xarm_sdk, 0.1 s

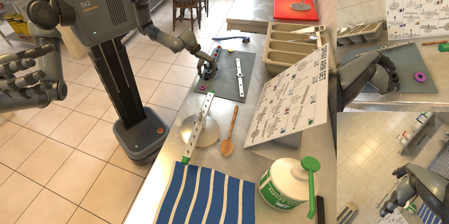R 547 -280 1349, 30 95 11, 93 -32 18, 96, tips 17 -13 122, 29 106 123, 6 107 125, -18 107 121. L 415 338 892, 32 -27 -91, -63 -78 1, 40, tips 17 -18 123, 26 -75 125, 6 -75 124, -13 -40 66. Base. Camera 955 -247 1529, -56 33 -76, 59 80 -9
right.set_servo_cartesian([546.6, -279.6, 1349.1, 58.0, -77.5, -166.2])
right.set_gripper_position(850)
right.move_thumb(16.8, -12.7, 121.9)
right.move_index(29.1, 106.0, 123.5)
right.move_middle(5.6, 107.0, 124.6)
right.move_ring(-18.0, 106.8, 121.1)
left.set_servo_cartesian([415.2, 338.1, 892.3, 179.5, -25.1, -39.0])
left.set_gripper_position(356)
left.move_thumb(16.7, -18.4, 123.4)
left.move_index(26.1, -75.0, 124.8)
left.move_middle(5.6, -75.3, 124.3)
left.move_ring(-13.1, -39.8, 66.2)
base.move(0.0, 0.0, 0.0)

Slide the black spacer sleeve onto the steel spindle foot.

right.set_servo_cartesian([546.6, -279.7, 1349.1, 58.0, -77.5, -166.2])
left.set_servo_cartesian([415.4, 338.1, 888.3, 179.6, -25.1, -39.0])
left.set_gripper_position(357)
left.move_thumb(16.9, -17.7, 123.3)
left.move_index(26.3, -75.4, 124.5)
left.move_middle(5.6, -74.5, 124.2)
left.move_ring(-13.2, -39.9, 65.9)
